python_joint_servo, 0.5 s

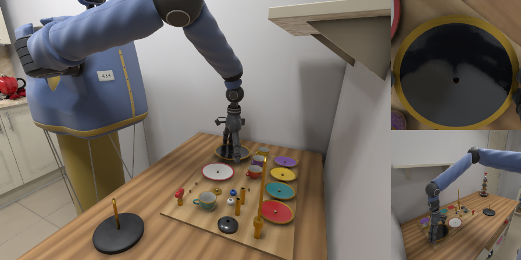R joints 105 -5 -116 99 -61 10 67, 622 228 42, 0 0 -100, -59 81 0, 152, tips 0 -94 175, 15 90 177, -15 90 177. Torso joints 663. Base. Camera 954 -622 475, -50 79 -35, 85 53 -1
arm.servo_j([1.836, -0.081, -2.025, 1.736, -1.060, 0.180, 1.170])
arm.gripper.move(0.152)
arm.move_thumb(0.000, -0.094, 0.175)
arm.move_index(0.015, 0.090, 0.177)
arm.move_middle(-0.015, 0.090, 0.177)
torso.move(0.663)
base.move(0.000, 0.000, 0.000)

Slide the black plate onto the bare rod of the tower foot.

arm.servo_j([1.913, 0.032, -1.983, 1.895, -1.087, 0.197, 1.206])
arm.gripper.move(0.147)
arm.move_thumb(0.000, -0.079, 0.181)
arm.move_index(0.015, 0.077, 0.181)
arm.move_middle(-0.015, 0.077, 0.181)
